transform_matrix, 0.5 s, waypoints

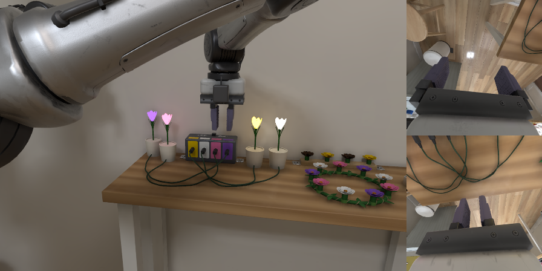R 459 -444 153, 0 0 -100, -1 -100 0, 22. L 447 -38 210, 0 0 -100, 0 -100 0, 94. Base. Camera -182 -515 310, 95 17 -28, 18 -98 0
right matrix: 1.000 -0.008 -0.002 0.459 -0.008 -1.000 -0.002 -0.444 -0.002 0.002 -1.000 0.153; gripper: 0.022
left matrix: 1.000 0.000 0.000 0.447 0.000 -1.000 0.000 -0.038 0.000 0.000 -1.000 0.210; gripper: 0.094
base: 0.000 0.000 0.000

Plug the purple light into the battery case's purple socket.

done
